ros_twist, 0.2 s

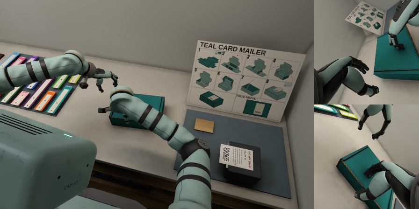R 480 53 925, -17 -3 -99, 96 20 -17, 48, tips 12 9 105, 18 70 106, 4 70 105. L 577 179 968, 0 0 -100, -74 67 0, 48, tips 13 -9 105, 18 -70 106, 4 -69 105. Base. Camera 52 -203 1617, 59 18 -79, 26 -96 -2

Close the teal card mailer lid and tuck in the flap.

right_twist: {linear: {x: -0.003, y: 0.000, z: 0.031}, angular: {x: 0.00, y: 0.00, z: 0.00}}
right_gripper: {position: 0.036}
right_thumb: {thumb_x: -0.001, thumb_y: 0.044, thumb_z: 0.000}
right_index: {index_x: -0.001, index_y: -0.028, index_z: -0.002}
right_middle: {middle_x: 0.000, middle_y: -0.040, middle_z: 0.000}
left_twist: {linear: {x: 0.002, y: -0.001, z: 0.031}, angular: {x: 0.00, y: 0.00, z: 0.00}}
left_gripper: {position: 0.036}
left_thumb: {thumb_x: -0.003, thumb_y: -0.039, thumb_z: 0.000}
left_index: {index_x: 0.000, index_y: 0.039, index_z: 0.000}
left_middle: {middle_x: 0.000, middle_y: 0.042, middle_z: 0.000}
cmd_vel: {linear: {x: 0.000, y: 0.000}, angular: {z: 0.00}}
